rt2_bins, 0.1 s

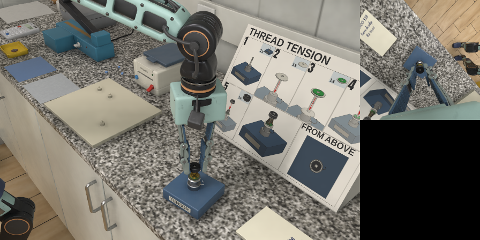R 665 -213 104, -1 1 -100, -100 -4 1, 23. Base. Camera 551 -778 621, 12 81 -58, 99 -15 0

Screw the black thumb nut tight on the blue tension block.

0 128 128 128 128 128 127 139 128 128 128
